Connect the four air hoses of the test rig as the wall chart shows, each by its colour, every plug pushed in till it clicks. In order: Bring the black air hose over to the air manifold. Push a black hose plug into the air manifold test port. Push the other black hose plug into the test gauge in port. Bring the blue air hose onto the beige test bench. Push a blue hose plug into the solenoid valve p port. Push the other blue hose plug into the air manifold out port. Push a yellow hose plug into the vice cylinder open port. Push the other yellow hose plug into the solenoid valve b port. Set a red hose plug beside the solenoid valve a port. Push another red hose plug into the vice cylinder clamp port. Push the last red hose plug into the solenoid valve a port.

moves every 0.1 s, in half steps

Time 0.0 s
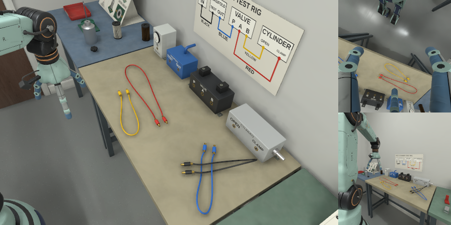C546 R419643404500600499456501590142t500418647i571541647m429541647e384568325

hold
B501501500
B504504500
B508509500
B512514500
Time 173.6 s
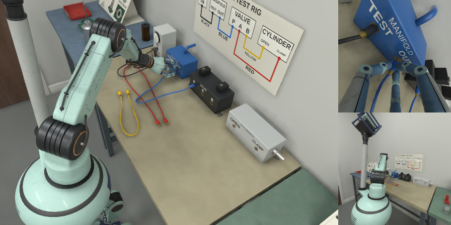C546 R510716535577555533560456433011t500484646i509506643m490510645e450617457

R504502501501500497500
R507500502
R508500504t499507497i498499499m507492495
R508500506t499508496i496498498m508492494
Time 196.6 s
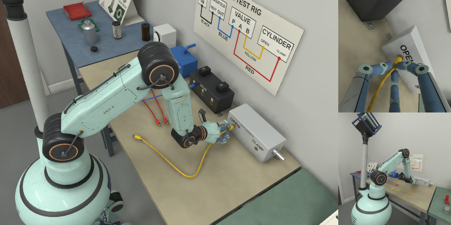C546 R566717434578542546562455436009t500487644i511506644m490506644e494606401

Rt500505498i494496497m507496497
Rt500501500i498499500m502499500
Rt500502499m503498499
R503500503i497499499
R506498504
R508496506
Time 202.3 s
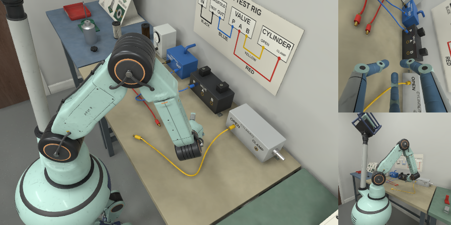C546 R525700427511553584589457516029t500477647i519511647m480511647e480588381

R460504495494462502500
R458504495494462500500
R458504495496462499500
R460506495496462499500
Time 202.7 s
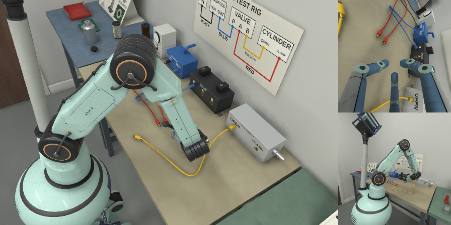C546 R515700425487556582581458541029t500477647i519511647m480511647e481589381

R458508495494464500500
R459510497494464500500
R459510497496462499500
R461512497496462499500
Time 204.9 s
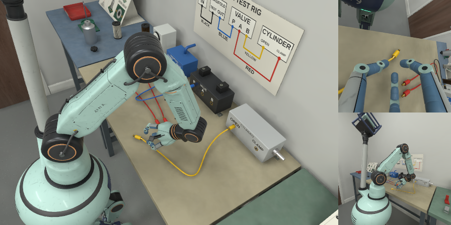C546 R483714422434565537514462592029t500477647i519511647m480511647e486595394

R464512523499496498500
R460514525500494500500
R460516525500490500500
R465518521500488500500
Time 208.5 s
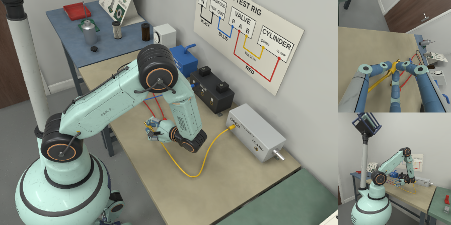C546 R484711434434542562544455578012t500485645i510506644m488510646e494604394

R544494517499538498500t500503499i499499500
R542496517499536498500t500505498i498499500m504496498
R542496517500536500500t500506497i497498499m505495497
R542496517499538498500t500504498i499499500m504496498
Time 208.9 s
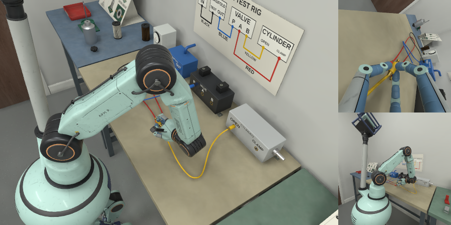C546 R494711439454543577563455563011t500486645i509505644m488511646e493602391

R543496519497538499500t500505498i498498499m505495497
R543498519497538499500t500506497i497498498m506494496
R541498520497536499500t500508496i496497497m508493495
R539498520497536499500i495496497m509493495
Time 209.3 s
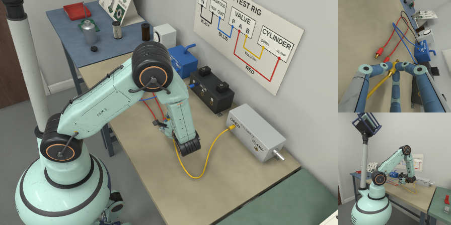C546 R504710444477546586578456544010t500486644i509505643m489511646e491599390

R541498522497538499500t500509496m509492495
R539500522496538501500
R538500523496536501500t500509496i494498497m508491495
R538500523496536499500t500502500i495498498m506494496
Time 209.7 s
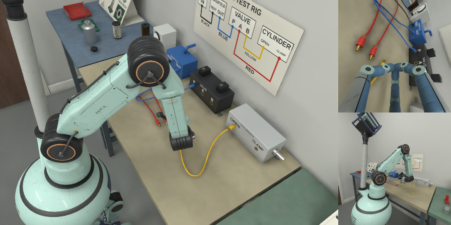C546 R514710449501548588588457522000t500492642i506503642m494505643e488597392

R538500525494536500500t500502500
R538502525494536502500t500497504i503502504m498500503
R536502525494538502500t500498503i502502504
R536502525494538502500t500500502i501502503m499500503
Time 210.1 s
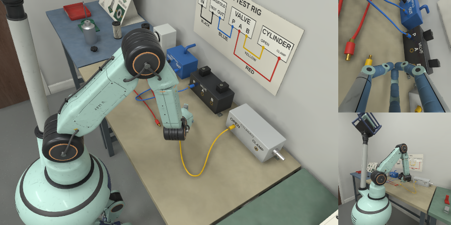C546 R523711454524552582591459499004t500489646i508504646m492505646e484595397

R537502527494536502500t500503501i498499501m502499501
R535504528494536502500t500504501i496498501m503498501
R535504528493536505500t500504500i496498500m504498500
R536504530493536505500t500502499i498499499m502499499
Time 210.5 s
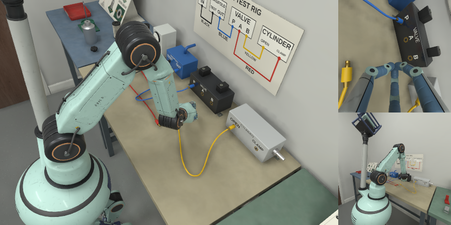C546 R532712459543557570589461477000t500492647i507504648m493504648e481593405

R538506531493536505500t500507497i492495495m508495495
R536508530494536506500t500511495i487493492m513492492
R536506530494536506500t500512494i485492491m515491491
R533506529494532506500
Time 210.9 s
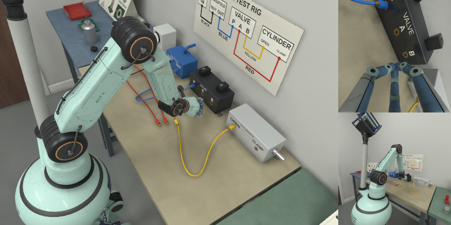C546 R540714465557563554582464456000t500493647i506503647m494504647e477594412

R528508526496528506500
R522508522496522506500i486492491
R516506516498516505500
R509502507499510503500
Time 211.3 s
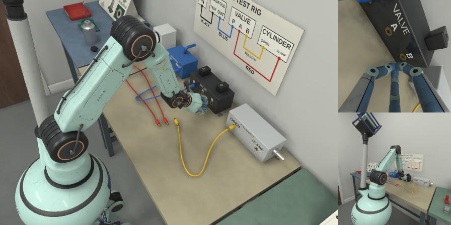C546 R545716469561566544576465445000t500493647i506503647m494503647e476596418

R503500503
hold
hold
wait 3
R492486490500494500500t500508495i488493492m511493492
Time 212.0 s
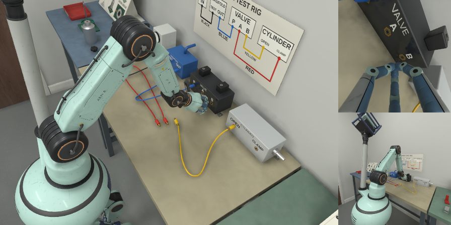C546 R545715469561566543576465445000t500493647i506503647m494503647e476596418

R482470479500486500500t500499497i498499496m501499496
R477460470499478498500t500488499i510506499m490506499
R474460467499472498500t500485500i514508500m486508500
R473464465500468500500
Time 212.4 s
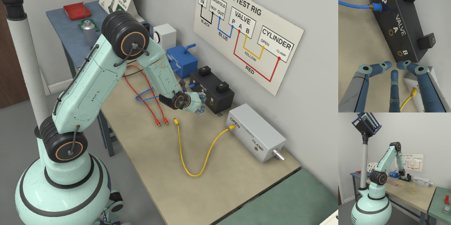C546 R540708463555566551583464457013t500484646i512507645m488507645e472589410

R472470463500466500500
R474476462498464501500
R476482466497464499500
R476488466499464498500
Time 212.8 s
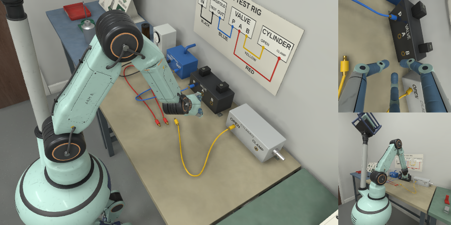C546 R533702455539566565591463483029t500477646i520511646m480511646e470584401

R478492467500464500500
R481498469500464500500
R481502470500462500500
R481506470498464501500
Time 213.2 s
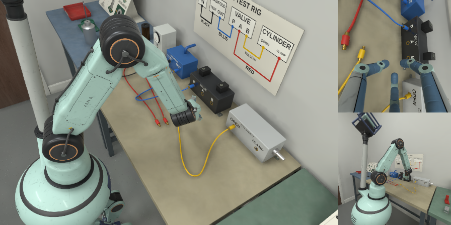C546 R528701449520566573593463508029t500477646i520511646m480511646e472584395

R484508472498464501500
R482512472500464500500
R484518472499464498500
R484524472499464498500
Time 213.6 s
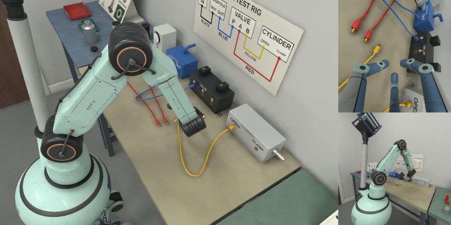C546 R524704443503566575588463530029t500477646i520511646m480511646e478587392

R483528474500464500500
R483530476500468500500
R486532477500472500500
R488530483500476500500
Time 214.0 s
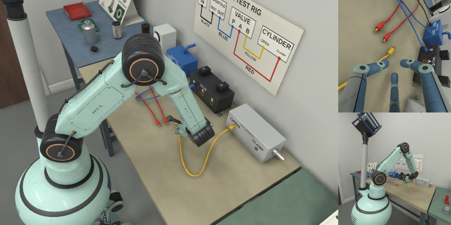C546 R519711437483565574577462552029t500477646i520511646m480511646e485594390

R492524488500484500500
R495514493500492500500
R497506499
hold
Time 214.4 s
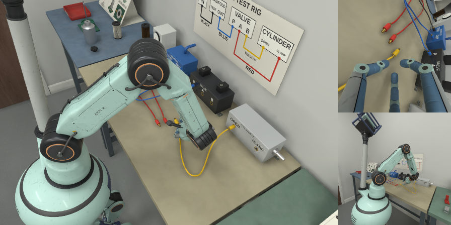C546 R518714436479565573574462556029t500477646i520511646m480511646e488597389

hold
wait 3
R496504514500498500500
R491508529
R488510540500498500500
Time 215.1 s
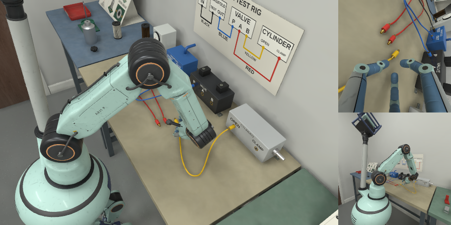C546 R517715439478565572573462556029t500477646i520511646m480511646e489597391

R486512545500496500500
R486516545500494500500
R487520541500492500500
R489522529
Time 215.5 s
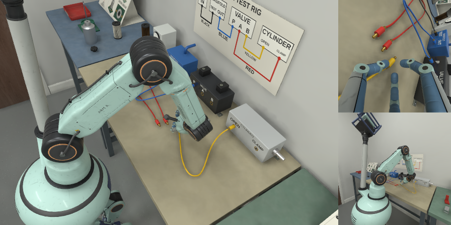C546 R514718448475565571571462560029t500477646i520511646m480511646e490600397

R494522519
R498520507
R499518503
R500516500
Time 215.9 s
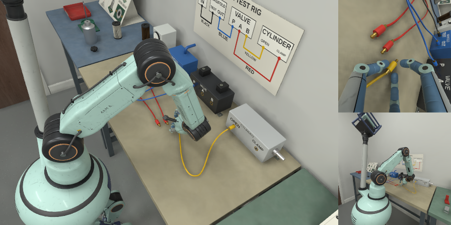C546 R513722451474565571571462560029t500477646i520511646m480511646e492603399

R500516500t500503500i497498500m503498500
R500514500t500501500i496498499m504498499
R501514502t500503499i492496496m507495497
R503512501t500504499i489494495m509493496
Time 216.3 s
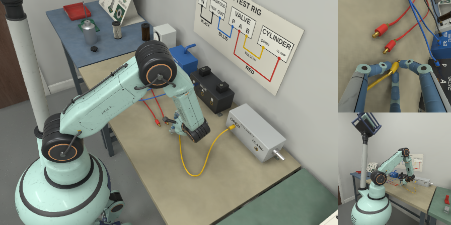C546 R513724450474565571571462560020t500484644i517510646m485511645e493604399

R503512501
Rm505493497
Rm505492497
hold
hold
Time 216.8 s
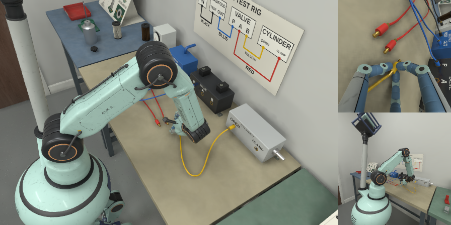C546 R513724450474565572571462560012t500487643i511506643m487511645e493605399

R503502501502500499500
R503496501504500501500
R502490499512498504500
R501484497519498506500t500504499i500500501
